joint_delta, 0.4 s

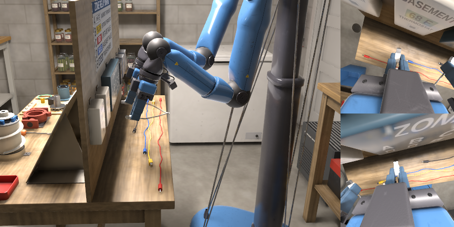R joints -49 29 87 -17 -100 45, 498 168 195, 39 0 -92, -1 -100 0, 14. L joints 15 2 126 1 -107 -4, 469 314 188, 35 7 -94, 19 -98 0, 14. Torso joints 772. Base. Camera 383 1402 601, -2 -94 -35, -100 2 1

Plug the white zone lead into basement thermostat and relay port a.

R510523477506505483486 L497563454534480426486 B500500500
